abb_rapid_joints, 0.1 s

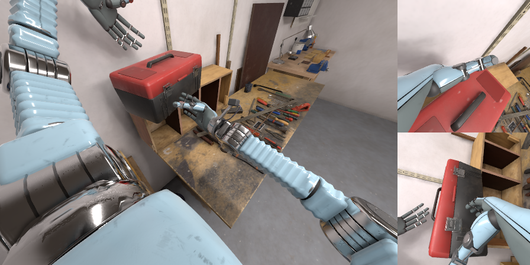R joints 64 3 -69 89 34 -9 144, 325 403 428, -62 71 33, 63 70 -34, 108, tips 16 22 126, 27 183 112, 6 193 117, -14 184 111, -40 174 81. L joints -2 94 56 63 82 -99 72, 358 647 607, 57 -66 -48, -38 -74 56, 93, tips 110 -75 71, 37 -176 119, 6 -192 116, -15 -186 110, -43 -176 76. Torso joints 574. Camera 74 58 685, 51 49 -71, 70 -72 0
T_ROB_R: MoveAbsJ [63.9,3.5,-69.3,88.5,33.9,-9.2,144.4], vmax, fine, tool0;
T_ROB_R: g_MoveTo 108.0;
T_ROB_R: Set_thumb [16.3,22.5,126.2];
T_ROB_R: Set_index [27.2,183.3,111.6];
T_ROB_R: Set_middle [5.5,192.7,116.7];
T_ROB_R: Set_ring [-14.4,183.7,110.9];
T_ROB_R: Set_little [-40.3,173.7,80.6];
T_ROB_L: MoveAbsJ [-2.2,93.9,56.4,62.7,81.9,-99.4,72.0], vmax, fine, tool0;
T_ROB_L: g_MoveTo 92.9;
T_ROB_L: Set_thumb [109.9,-74.6,70.6];
T_ROB_L: Set_index [36.9,-175.8,118.9];
T_ROB_L: Set_middle [5.8,-192.1,116.3];
T_ROB_L: Set_ring [-15.2,-185.9,109.6];
T_ROB_L: Set_little [-42.7,-176.1,76.1];
Set_torso [573.7];

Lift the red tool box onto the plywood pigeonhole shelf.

T_ROB_R: MoveAbsJ [54.7,2.0,-66.9,98.5,28.3,-18.1,141.4], vmax, fine, tool0;
T_ROB_R: Set_thumb [16.1,22.8,126.3];
T_ROB_R: Set_index [27.7,183.3,112.1];
T_ROB_R: Set_middle [5.2,192.8,116.3];
T_ROB_R: Set_ring [-14.4,183.8,110.9];
T_ROB_L: MoveAbsJ [-1.4,92.8,59.4,71.3,81.8,-102.3,79.6], vmax, fine, tool0;
T_ROB_L: g_MoveTo 92.6;
T_ROB_L: Set_thumb [110.0,-73.5,70.2];
T_ROB_L: Set_index [36.9,-175.9,119.3];
T_ROB_L: Set_middle [6.6,-192.6,116.7];
T_ROB_L: Set_ring [-15.3,-185.8,109.7];
T_ROB_L: Set_little [-42.6,-176.0,76.3];
